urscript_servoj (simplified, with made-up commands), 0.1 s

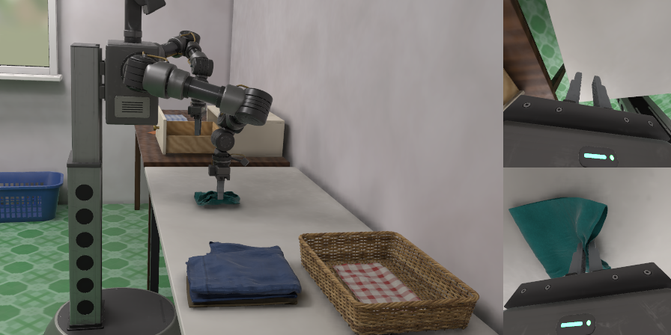R joints 80 25 -114 123 -71 -23 7, 363 -178 44, 0 0 -100, -1 -100 0, 8. L joints 110 51 -124 142 -69 -6 -24, 346 323 181, 0 0 -100, -35 -94 0, 21. Torso joints 756. Base. Camera -23 -2166 666, 24 94 -24, 97 -23 6
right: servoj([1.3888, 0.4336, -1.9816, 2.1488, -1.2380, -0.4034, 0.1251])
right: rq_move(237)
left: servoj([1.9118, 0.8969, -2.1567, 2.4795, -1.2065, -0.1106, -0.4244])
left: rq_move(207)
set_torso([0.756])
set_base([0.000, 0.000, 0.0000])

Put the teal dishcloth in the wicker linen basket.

right: servoj([1.3947, 0.4268, -1.9803, 2.1525, -1.2468, -0.3953, 0.1385])
right: rq_move(243)
left: servoj([1.9115, 0.8952, -2.1564, 2.4797, -1.2065, -0.1106, -0.4225])
set_base([0.000, 0.000, -0.0004])
